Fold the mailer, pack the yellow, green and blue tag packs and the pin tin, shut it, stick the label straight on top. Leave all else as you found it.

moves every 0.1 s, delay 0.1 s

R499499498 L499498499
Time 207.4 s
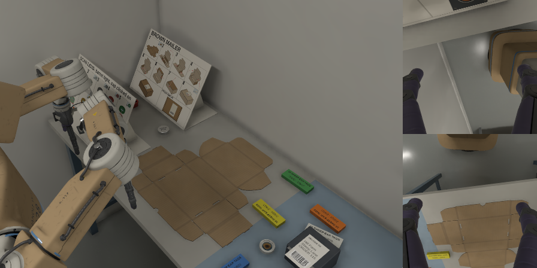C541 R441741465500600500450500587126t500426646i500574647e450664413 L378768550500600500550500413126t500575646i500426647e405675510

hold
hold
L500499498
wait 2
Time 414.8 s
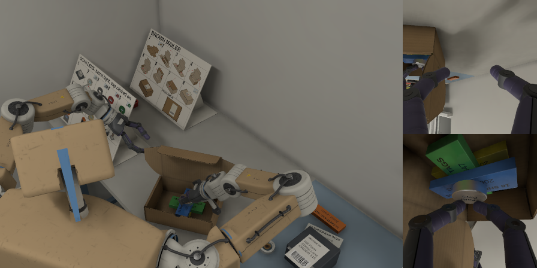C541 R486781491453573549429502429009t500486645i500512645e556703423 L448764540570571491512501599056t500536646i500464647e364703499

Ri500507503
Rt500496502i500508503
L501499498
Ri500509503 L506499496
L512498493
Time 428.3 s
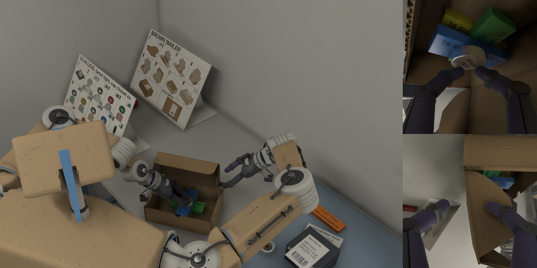C541 R518763496433571521470500405052t500464646i500532646e555699423 L485781489562575521468500595013t500515646i500485647e394705493

Ri500506500
hold
Ri500503500 Lt500512503
R497499501t500505500i500497500 Lt500511503
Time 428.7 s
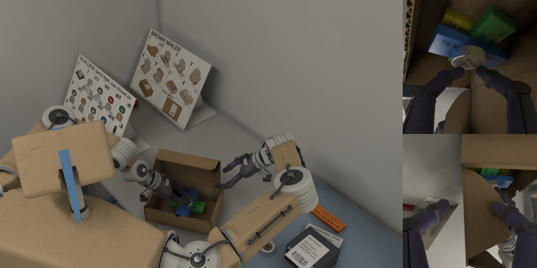C541 R517763496432570520471500404058t500464646i500538647e555699423 L486780490562575521468500595014t500516646i500485647e394705493

R492500503i500495500 Lt500510503
R487500506t500505500 Lt500509503i500493503
R485500507500500499500t500505500i500495500 Lt500508503
R485499507t500505500i500495500 Lt500507502i500494502
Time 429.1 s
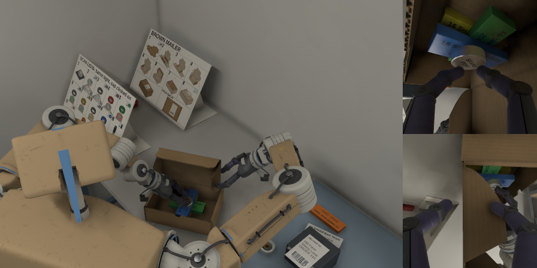C541 R515764497432570520471500404051t500468646i500536647e554700424 L486780490562575521468500595016t500517646i500485647e394705493

R487499506t500506500i500495500
R488499505t500506500i500501500 Lt500506502
R489499505t500506500i500501500
R491499504t500506500 Lt500505502
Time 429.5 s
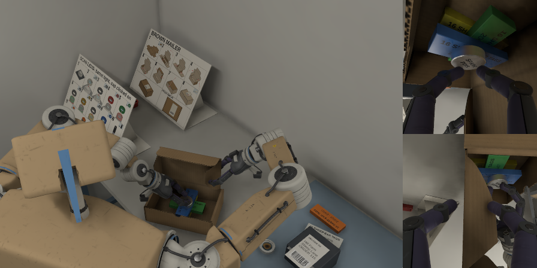C541 R510764500432571520472500404041t500475646i500532647e552700427 L486781490562575521468500595016t500517646i500485647e394705493

R494499502t500506500
Rt500506500 Lt500504502i500495502
Rt500506500
Rt500506500 Lt500503502
